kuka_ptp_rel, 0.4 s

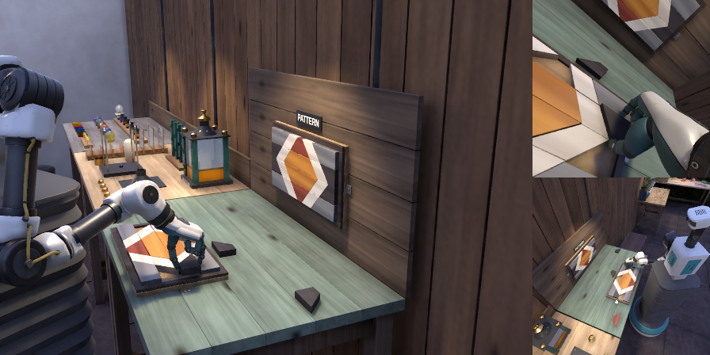R joints -24 9 128 -14 -71 36, 305 -305 48, 2 0 -100, 87 -49 2, 29, tips 14 16 124, 15 74 125, 7 45 63, -10 43 56, -22 42 51. Torso joints 460. Base. Camera -572 -1229 622, 76 59 -27, 61 -80 -1

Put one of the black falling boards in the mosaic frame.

PTP_REL {A1 0.03, A2 0.05, A3 0.05, A4 0.04, A5 -0.08, A6 0.01}
GRIP(37.6)
SET_thumb({thumb_x -0.9, thumb_y -25.5, thumb_z 3.4})
SET_index({index_x -2.3, index_y 26.1, index_z 4.1})
SET_middle({middle_x 0.0, middle_y -0.5, middle_z 1.6})
SET_ring({ring_x 0.2, ring_y 0.1, ring_z 1.3})
